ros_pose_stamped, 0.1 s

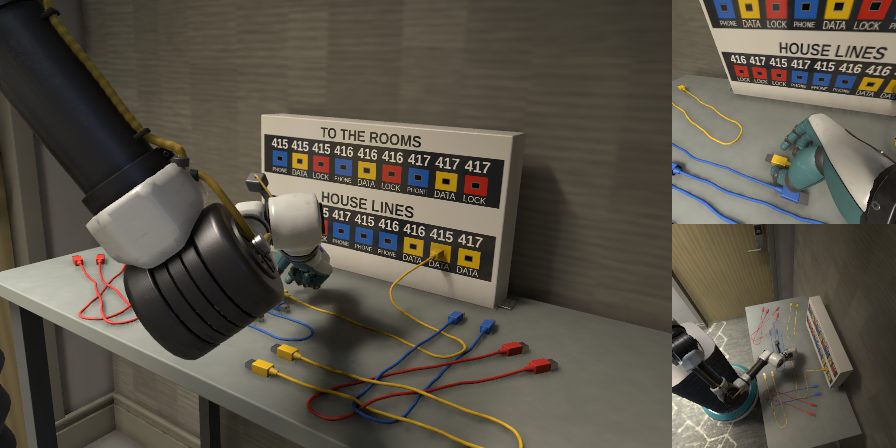R 470 -407 880, 37 45 -81, 77 -64 0, 15, tips 15 26 124, 15 68 125, 6 44 74, -10 40 67, -21 39 60. Base. Camera -407 -467 1219, 97 -3 -26, -3 -100 3
pose: {position: {x: 0.4700, y: -0.4075, z: 0.8803}, orientation: {x: -0.861, y: -0.403, z: -0.279, w: 0.133}}
gripper: {position: 0.0154}
thumb: {thumb_x: 0.0152, thumb_y: 0.0255, thumb_z: 0.1242}
index: {index_x: 0.0148, index_y: 0.0680, index_z: 0.1250}
middle: {middle_x: 0.0062, middle_y: 0.0440, middle_z: 0.0741}
ring: {ring_x: -0.0095, ring_y: 0.0399, ring_z: 0.0665}
little: {little_x: -0.0209, little_y: 0.0391, little_z: 0.0597}
base: {forward: 0.0000, left: 0.0000, turn_left: 0.000}

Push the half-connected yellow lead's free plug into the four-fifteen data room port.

pose: {position: {x: 0.4706, y: -0.4082, z: 0.8662}, orientation: {x: -0.861, y: -0.403, z: -0.280, w: 0.132}}
gripper: {position: 0.0159}
thumb: {thumb_x: 0.0153, thumb_y: 0.0251, thumb_z: 0.1241}
index: {index_x: 0.0151, index_y: 0.0687, index_z: 0.1251}
middle: {middle_x: 0.0058, middle_y: 0.0441, middle_z: 0.0733}
ring: {ring_x: -0.0096, ring_y: 0.0399, ring_z: 0.0658}
little: {little_x: -0.0207, little_y: 0.0390, little_z: 0.0597}
base: {forward: 0.0001, left: 0.0000, turn_left: 0.000}
